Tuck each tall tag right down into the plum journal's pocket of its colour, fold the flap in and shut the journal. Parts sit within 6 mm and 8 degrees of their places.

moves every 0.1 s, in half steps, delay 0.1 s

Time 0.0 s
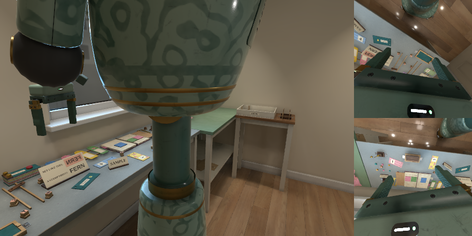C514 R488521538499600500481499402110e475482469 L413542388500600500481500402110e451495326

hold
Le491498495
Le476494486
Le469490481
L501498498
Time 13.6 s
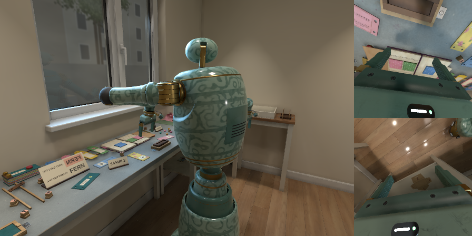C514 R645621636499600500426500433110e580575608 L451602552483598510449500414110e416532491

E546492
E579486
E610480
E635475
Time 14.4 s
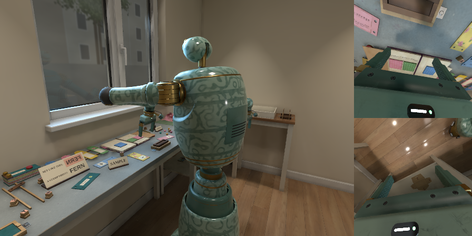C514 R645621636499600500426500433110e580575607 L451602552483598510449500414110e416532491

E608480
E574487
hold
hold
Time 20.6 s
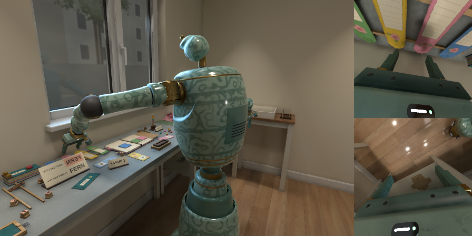C514 R645621636499600500426500433110e580575607 L351611506451582531447500415070e418535436

L489506488
hold
hold
hold
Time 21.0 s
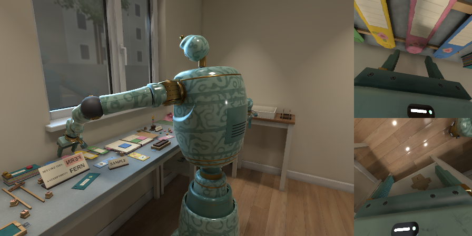C514 R645621636499600500426500433110e580575607 L346613501451581531447500415067e418536436

hold
L489514507
L478528513500502500495
L480532513
L491524506
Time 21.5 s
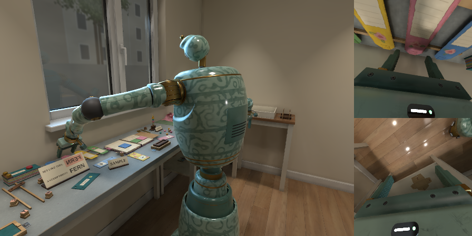C514 R645621636499600500426500433110e580575607 L344616503451581531446500416063e417538440

L498512500
hold
hold
L502500500500500500494
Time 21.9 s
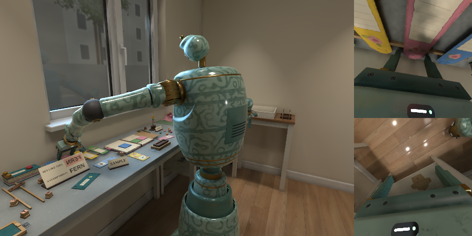C514 R645621636499600500426500433110e580575607 L343620504451581531446500416062e417540443

hold
hold
hold
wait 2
L500498500502500500491
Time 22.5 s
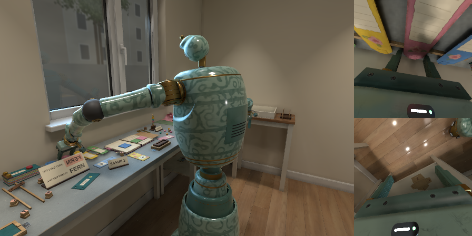C514 R645621636499600500426500433110e580575607 L343620504451581531446500416056e417540443

hold
L500500498500500500500
hold
L500500500500500500497
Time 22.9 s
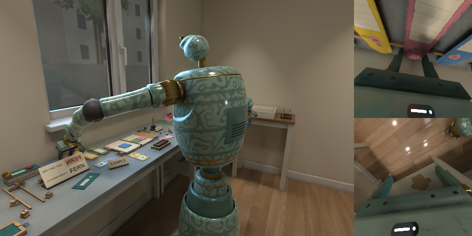C514 R645621636499600500426500433110e580575607 L343620504451581532446500416049e417540442

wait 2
L517470494
L534444495
L541448519
L545472555e495488507
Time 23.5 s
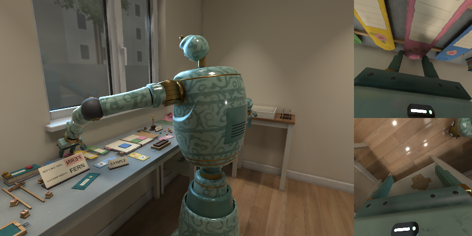C514 R645621636499600500426500433110e580575607 L346614503451581532446500416049e418537438

L549488581e488498529
L551494589500498502500e486506540
L551496591e486512548
L552494595e486512556
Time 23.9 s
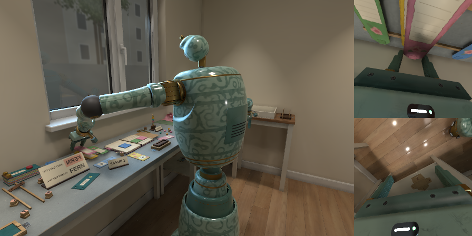C514 R645622636499600500426500433110e580575607 L356610517450581532447500415049e416536442

L550498593e489514560
L550498593500500502500e490514566
L549498591e493514569
L552496593502498502500e496514575
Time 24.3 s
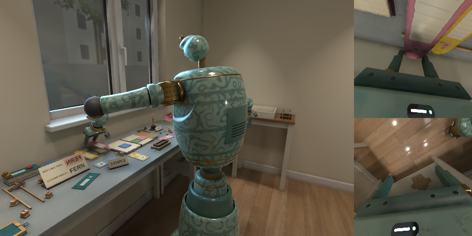C514 R645621636499600500426500433110e580575607 L367610537449580532447500415049e414539455

L550496593e501514578
L550496593e504512581
L551496591500500502500e509512584
L552496593
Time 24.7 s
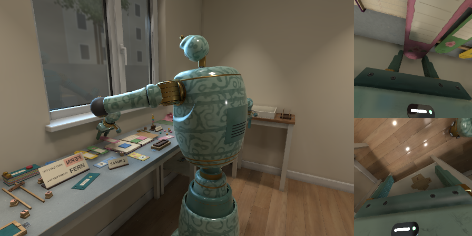C514 R645621636499600500426500433110e580575607 L376609555448579532448501415049e414542471

L550494593
L549496591500498502500
L552496593
L551498591502500502500e539506590
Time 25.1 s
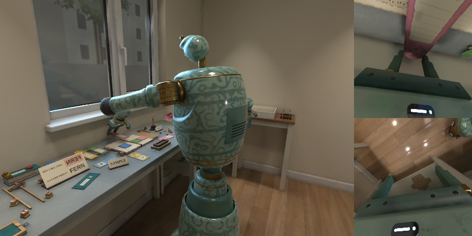C514 R645621636500600500426500433110e580575607 L388608577447579532449500414049e418545489

L539504581502500502500
L526512570503500503500
L511526557503500503500
L499532543
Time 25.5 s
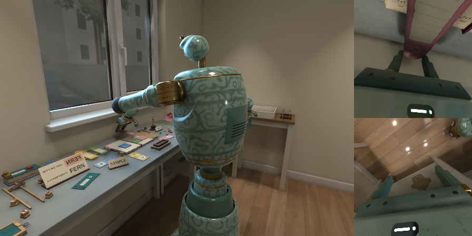C514 R645621636500600500426500433110e580575607 L396609595446578532449500414049e427547507

L495522522
hold
hold
L500500498500500502500
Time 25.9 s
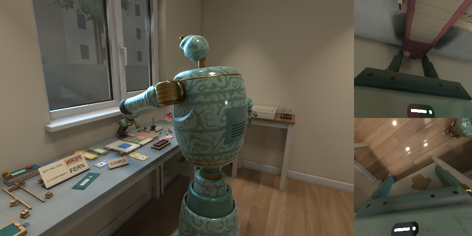C514 R645621636499600500426500433110e580575607 L396614601445577533449500414049e433550514

hold
hold
hold
hold
L500498498
